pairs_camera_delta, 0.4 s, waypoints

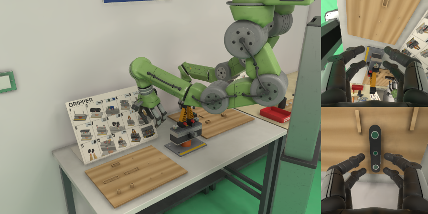R 174 5 1771, 11 88 45, -82 34 -46, 39, tips 19 -27 146, 18 28 146, -18 27 146, -18 -27 146. L -28 59 1211, 19 81 56, -76 -25 61, 39, tips 18 27 147, 18 -28 147, -18 -27 146, -18 27 147. Base. Camera 762, -2 -92 -40

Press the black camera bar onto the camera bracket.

R: position x=-1 y=+19 z=+8 rotation rx=+0.0 ry=+0.0 rz=+0.0 grip=-32 thumb thumb_x=+0 thumb_y=+14 thumb_z=-2 index index_x=+0 index_y=-16 index_z=-3 middle middle_x=+0 middle_y=-17 middle_z=-3 ring ring_x=+0 ring_y=+17 ring_z=-3 | L: position x=+0 y=+0 z=+0 grip=+1 index index_x=+0 index_y=+0 index_z=+0 middle middle_x=+0 middle_y=+0 middle_z=+0 ring ring_x=+0 ring_y=+0 ring_z=+0
